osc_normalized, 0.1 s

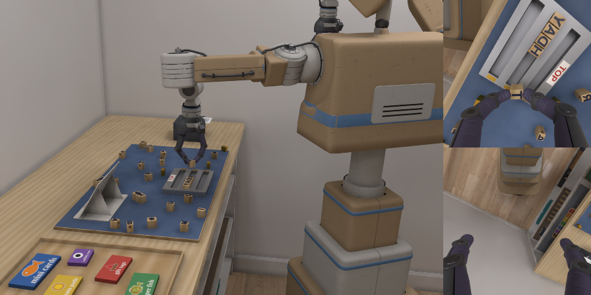R 346 -12 351, 0 0 -100, 0 100 0, 126, tips 0 -74 146, 0 74 147. L 228 497 69, 0 0 -100, -19 98 0, 15, tips 0 16 146, 0 -16 146. Base. Camera -1132 834 629, 89 -29 -35, -30 -95 2

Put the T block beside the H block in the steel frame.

[0.000, 0.000, 0.000, 0.000, 0.000, 0.000, -1.00, 0.000, 0.000, 0.000, 0.000, 0.000, 0.000, -0.033, 0.006, -0.005, 0.000, 0.003, -0.102, 0.99, 0.000, 0.000, 0.000, 0.000, 0.000, 0.000, 0.000, 0.000, 0.000]
